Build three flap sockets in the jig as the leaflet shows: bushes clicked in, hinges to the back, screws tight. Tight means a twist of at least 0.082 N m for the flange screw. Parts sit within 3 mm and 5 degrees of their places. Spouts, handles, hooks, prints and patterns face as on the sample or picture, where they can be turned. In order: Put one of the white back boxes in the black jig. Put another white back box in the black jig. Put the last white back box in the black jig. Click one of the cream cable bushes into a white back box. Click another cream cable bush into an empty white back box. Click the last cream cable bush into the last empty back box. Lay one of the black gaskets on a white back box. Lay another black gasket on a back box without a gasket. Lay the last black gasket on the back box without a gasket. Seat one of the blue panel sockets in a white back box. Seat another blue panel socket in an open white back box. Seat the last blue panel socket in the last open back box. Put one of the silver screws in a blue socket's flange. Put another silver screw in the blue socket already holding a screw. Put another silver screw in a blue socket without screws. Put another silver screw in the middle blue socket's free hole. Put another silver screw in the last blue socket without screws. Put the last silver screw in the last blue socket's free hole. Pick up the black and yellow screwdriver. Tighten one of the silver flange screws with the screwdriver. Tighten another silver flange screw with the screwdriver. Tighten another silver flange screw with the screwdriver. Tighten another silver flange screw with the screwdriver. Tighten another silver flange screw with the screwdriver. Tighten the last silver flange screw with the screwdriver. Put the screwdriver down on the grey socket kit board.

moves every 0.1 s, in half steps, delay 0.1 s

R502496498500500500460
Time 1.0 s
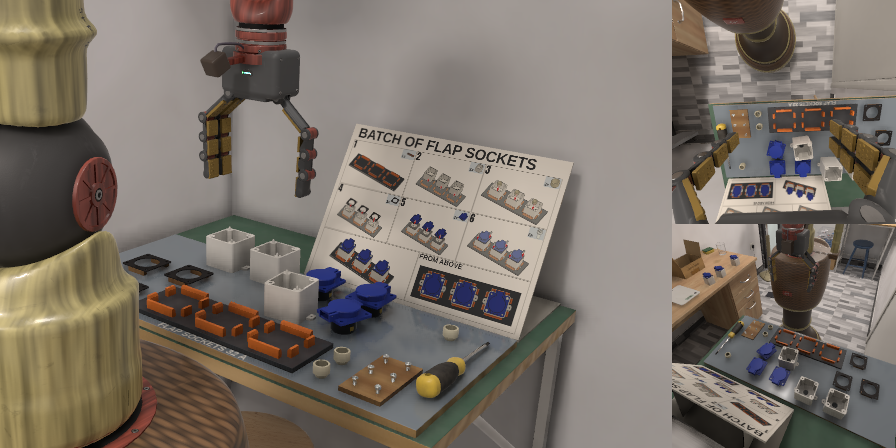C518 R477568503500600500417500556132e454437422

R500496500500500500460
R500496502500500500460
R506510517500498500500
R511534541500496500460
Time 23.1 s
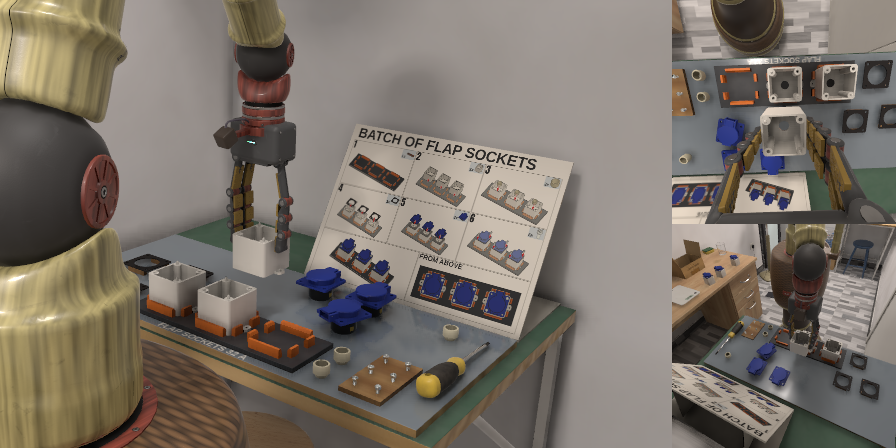C518 R476598541500600501417500556065e459461461

R531488414
R527500425
R522516440
R518530451
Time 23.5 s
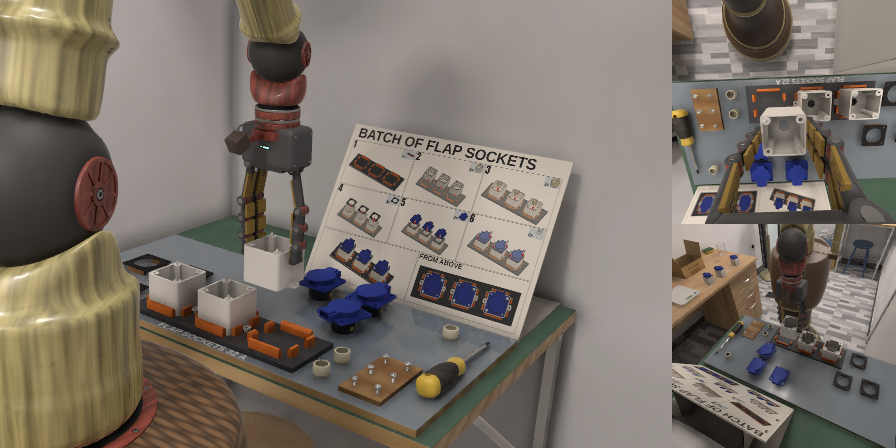C518 R482597523500600500417500556065e462454450

R515546462
R510554471
R505550483
R502534491
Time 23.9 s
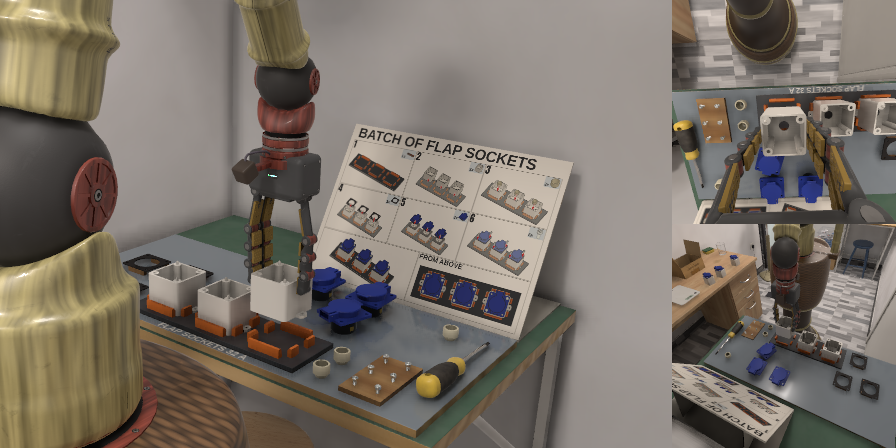C518 R485606515500600500417500556065e464457451

R501514496
R499502496
hold
hold
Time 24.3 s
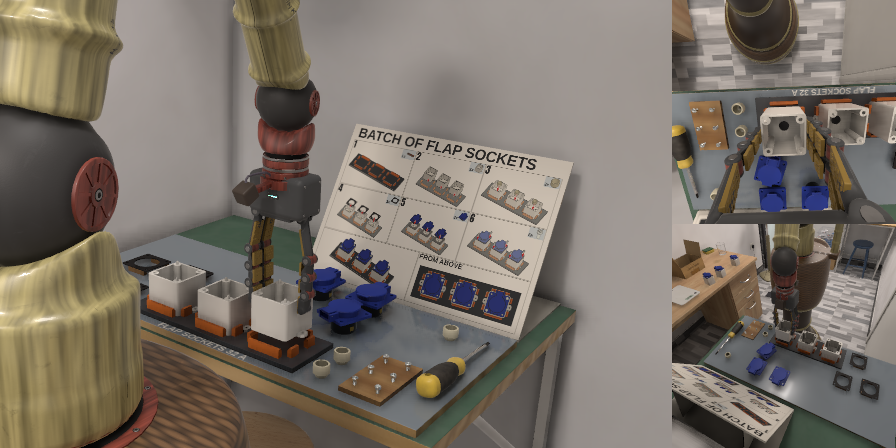C518 R485611514500600500417500556065e465459453

hold
R502498498
hold
R502498498
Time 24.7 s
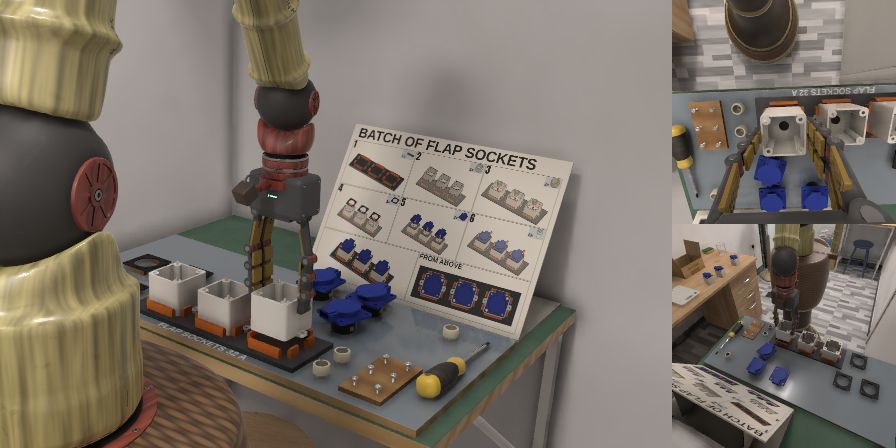C518 R485611515500600500417500556065e465459453

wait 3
R500504498
R500514498
R500520498
R502520498
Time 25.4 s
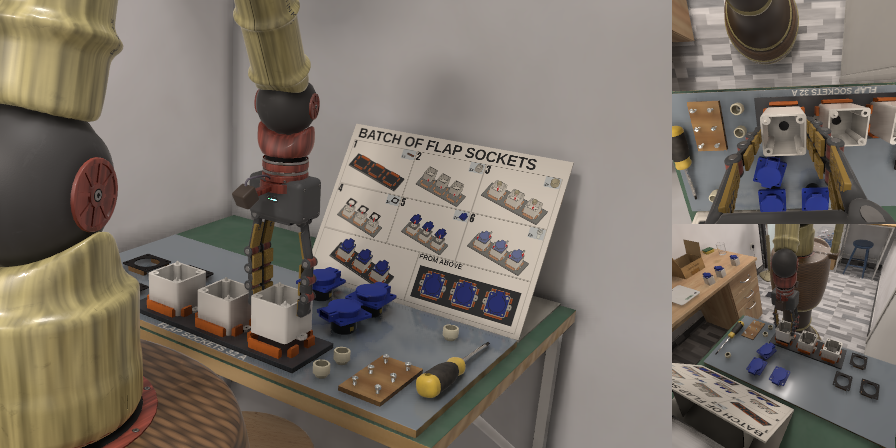C518 R485613515500600500417500556065e466460454

R501516496
R501512496500500500515
R500506498
hold
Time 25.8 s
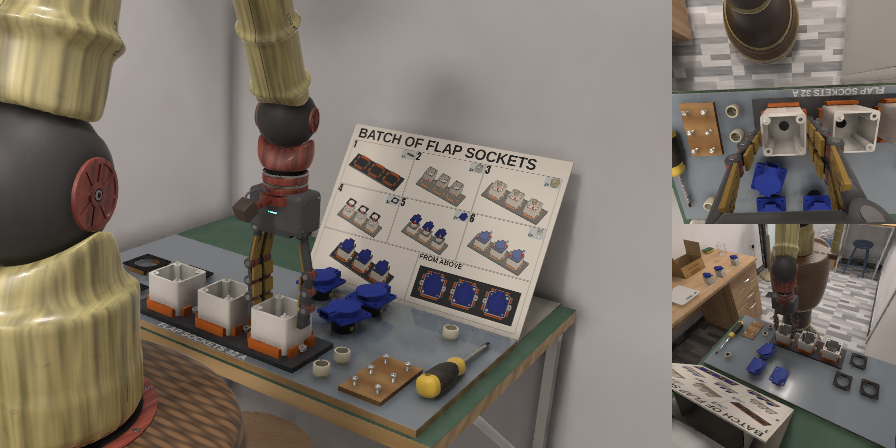C518 R485617515500600499417500556065e466463456

hold
hold
hold
hold
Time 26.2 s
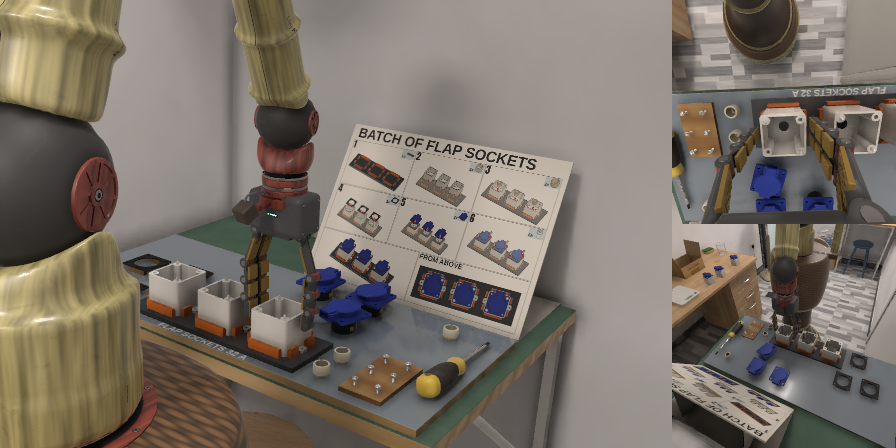C518 R485617515500600499417501556080e466463457

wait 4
R500494498
hold
hold
hold
R501478496
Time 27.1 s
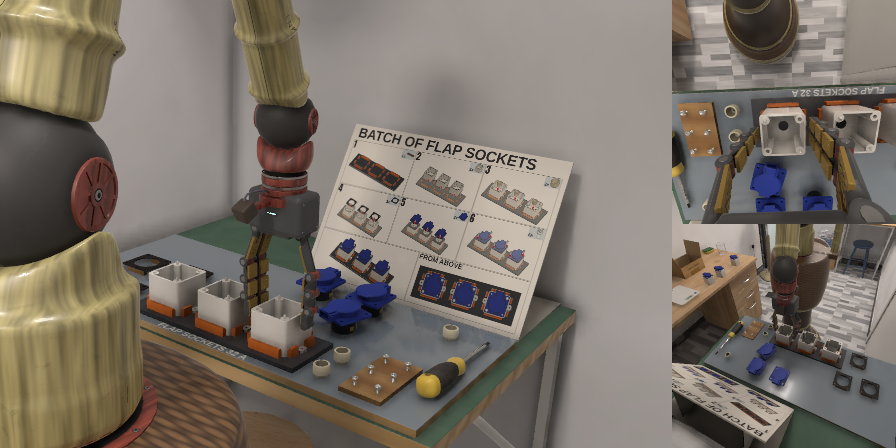C518 R485617515500600499417501556080e466463457

R502456498
R502422498502502500500
R499400496500504500460
R503390495500506500460
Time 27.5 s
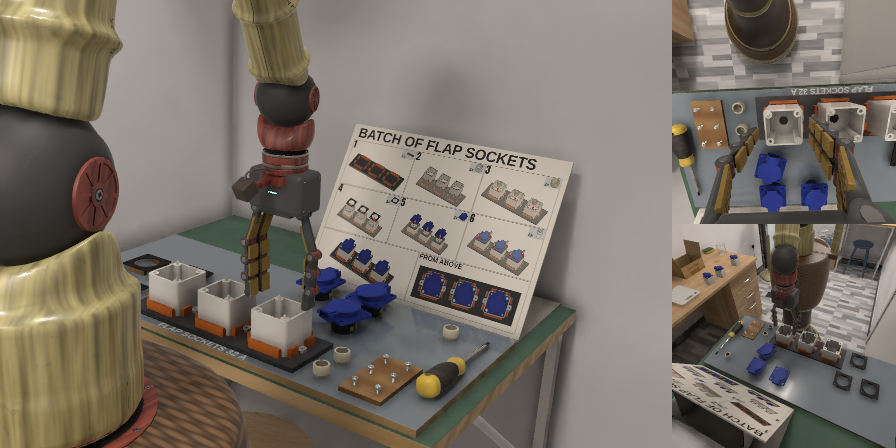C518 R485607515500600500418500557080e465458452

R507398496498506500460
R514424491
R525452491498504500462
R535490482500504500500
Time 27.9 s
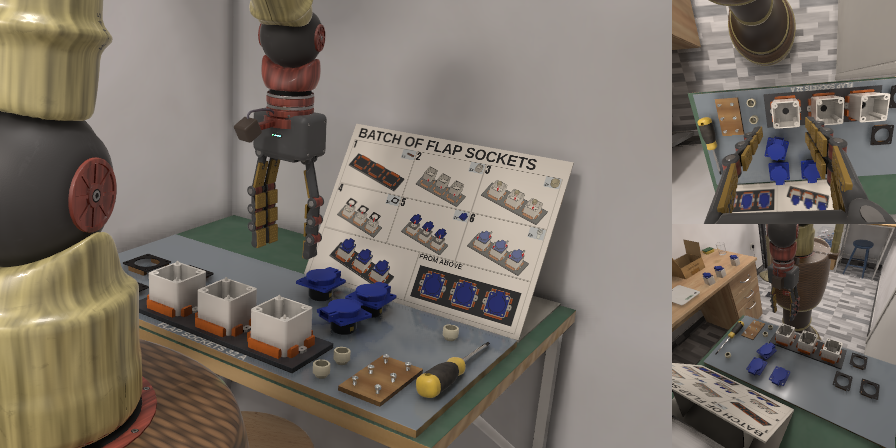C518 R487589514500600500419500559065e462449442

R547520480500504500500
R559548471500506500500
R571562469500506500500
R569570467500506500500
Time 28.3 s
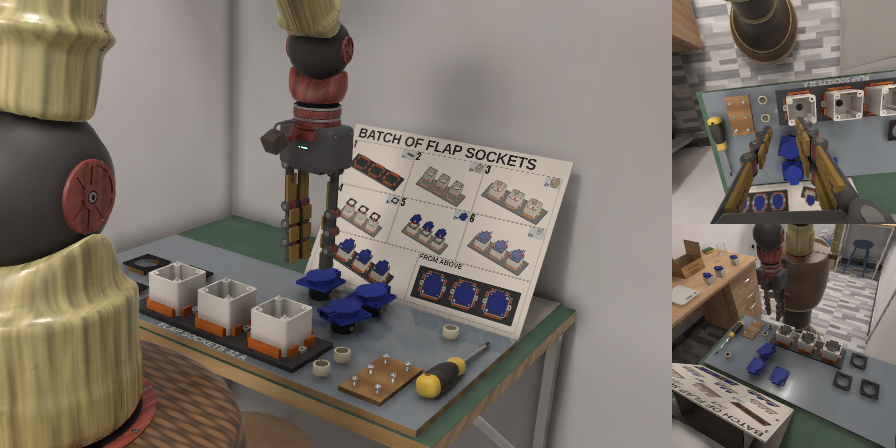C518 R497594510500600500422500562038e466450442

R555570472500506500500
R535572480502506498500
R516572488502506498500
R505558495
